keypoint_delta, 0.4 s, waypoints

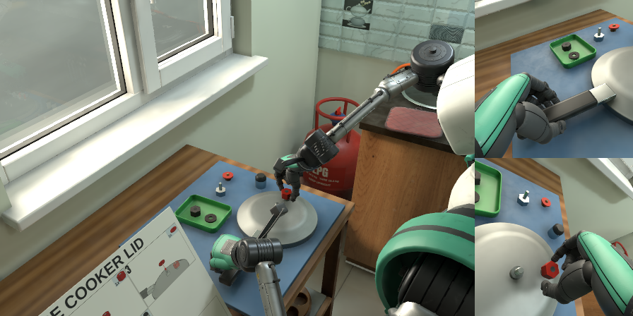R 112 748 939, 1 100 0, -50 0 87, 22, tips 15 21 124, 15 73 125, 7 44 74, -10 40 66, -21 39 60. L -15 774 725, 19 91 36, 84 4 -54, 26, tips 15 -25 124, 21 -66 125, 4 -66 125, -12 -66 121, -28 -64 109. Base. Camera 819, -1 56 83, 100 3 0

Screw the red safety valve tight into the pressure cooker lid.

R501501500514499528483500471t499500500i500500500m500500500r500500500l500500500 L501500500487499508511500493t501469489i499517495m500508497r500503499l500501500 B500500500
